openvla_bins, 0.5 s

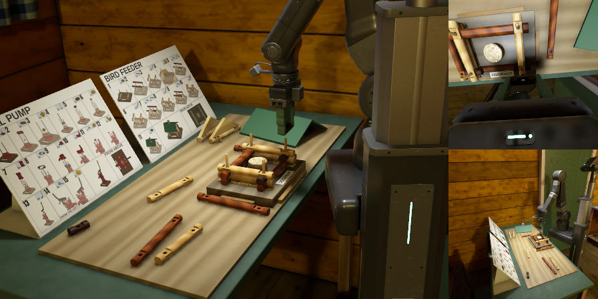R 164 -62 1456, 6 92 40, 46 -38 81, 49. Base. Camera 669, -6 -92 -39

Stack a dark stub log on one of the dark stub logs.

126 132 128 128 128 128 106 128 128 128
